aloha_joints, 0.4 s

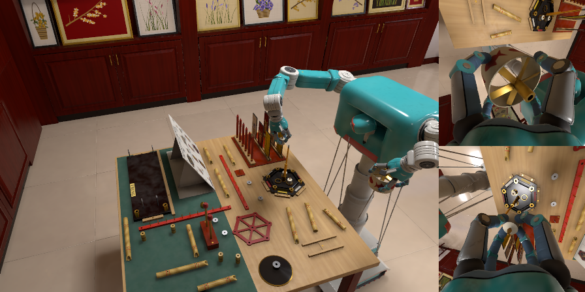R joints 96 37 -79 67 -64 99 -68, 490 -122 324, -29 7 -96, 47 -86 -20, 20, tips 0 -16 122, 15 0 123, 0 17 123, -18 0 123. L joints 84 103 -71 123 -45 74 -14, 325 306 375, -4 -49 -87, 65 -68 35, 91, tips 0 53 123, 51 0 123, 0 -51 123, -53 0 123. Torso joints 527. Base. Camera 1227 866 1178, -31 -74 -59, -92 40 -2
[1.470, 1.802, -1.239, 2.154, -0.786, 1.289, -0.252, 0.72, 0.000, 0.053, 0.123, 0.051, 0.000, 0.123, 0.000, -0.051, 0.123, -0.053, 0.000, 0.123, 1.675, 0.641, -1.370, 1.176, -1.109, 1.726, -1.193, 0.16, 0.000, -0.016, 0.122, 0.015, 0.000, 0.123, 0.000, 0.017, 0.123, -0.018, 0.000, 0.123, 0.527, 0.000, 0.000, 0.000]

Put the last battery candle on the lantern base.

[1.445, 1.931, -1.255, 2.121, -0.747, 1.337, -0.350, 0.61, 0.000, 0.043, 0.123, 0.036, -0.003, 0.121, 0.002, -0.037, 0.123, -0.039, -0.003, 0.123, 1.511, 0.646, -1.456, 1.239, -1.211, 1.561, -1.321, 0.04, 0.001, -0.006, 0.118, 0.000, 0.004, 0.115, 0.006, 0.000, 0.114, -0.004, 0.006, 0.116, 0.523, 0.000, 0.000, 0.000]
